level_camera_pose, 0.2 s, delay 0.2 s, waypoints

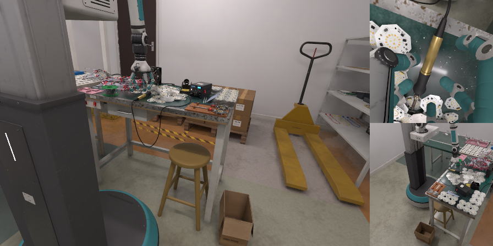R -233 234 1039, 1 100 3, -58 -2 81, 69, tips 0 -39 147, 64 -21 146, 13 18 146, -40 54 147, -37 -12 147. Base. Camera 1047, 2 39 92, 100 -6 0
R442559510501600503442498581069t500500500i500500500m500500500r500500500l500500500 B500500500

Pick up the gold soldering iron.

R442567510501600502441498581069t500501501i501500500
